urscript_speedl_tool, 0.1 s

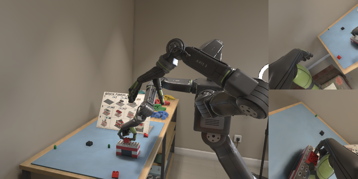R -27 510 1157, -1 100 1, -96 -1 28, 16, tips 18 25 106, 17 68 108, 6 45 63, -10 43 56, -22 41 51. L 55 183 794, 0 100 0, 96 0 -29, 96, tips 15 12 123, 21 -106 124, 4 -106 125, -13 -107 122, -28 -104 102. Base. Camera 1410, 1 18 98, 100 -3 0

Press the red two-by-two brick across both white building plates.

speedl(in_tool([0.005, -0.004, 0.001, 0.00, 0.00, 0.00]), a=5) # right
rq_move(253) # right
set_thumb([0.000, 0.000, 0.000]) # right
set_index([0.000, 0.000, 0.000]) # right
set_middle([0.000, 0.000, 0.000]) # right
set_ring([0.000, 0.000, 0.000]) # right
set_little([0.000, 0.000, 0.000]) # right
speedl(in_tool([0.000, 0.000, 0.000, 0.00, 0.00, 0.00]), a=5) # left
rq_move(0) # left
set_thumb([0.000, 0.000, 0.000]) # left
set_index([0.000, 0.000, 0.000]) # left
set_middle([0.000, 0.000, 0.000]) # left
set_ring([0.000, 0.000, 0.000]) # left
set_little([0.000, 0.000, 0.000]) # left
set_base([0.000, 0.000, 0.00])
